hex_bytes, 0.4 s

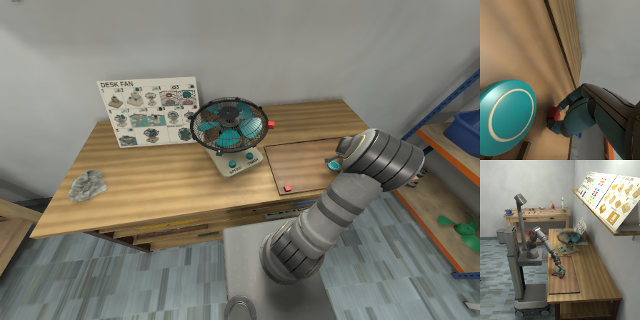R 501 582 449, 54 83 -17, 30 0 95, 8, tips 13 24 104, 13 54 105, 6 36 59. Base. Head -9 53. Camera 606, 0 79 61, 100 0 0

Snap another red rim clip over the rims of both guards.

8028017D4800800800FFF80280C8058008008008018017DC800800800800800
